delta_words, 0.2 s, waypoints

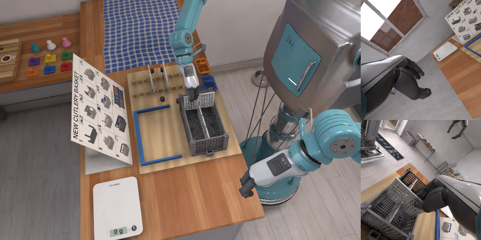R 8 857 691, 2 99 -10, 20 -11 -98, 0, tips 16 40 124, 22 53 125, 4 53 125. L 155 634 239, 0 100 0, 95 0 33, 40, tips 15 -19 124, 21 -74 125, 4 -74 125. Base. Camera 1027, -4 83 56, 100 5 0

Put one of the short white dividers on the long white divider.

R down 13 tipaway 0 open 1t503520492i499487494m501492497 L right 0 close 1t500500500i500500500m500500500
